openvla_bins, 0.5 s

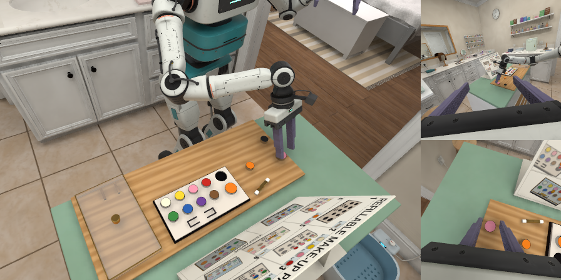R 246 33 856, 19 83 52, -73 48 -49, 50. L 453 -485 943, -30 82 -48, -95 -27 13, 128. Base. Camera 706, 10 -64 -76

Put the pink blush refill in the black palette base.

126 137 139 128 128 128 100 128 128 128 128 128 128 255 128 128 128
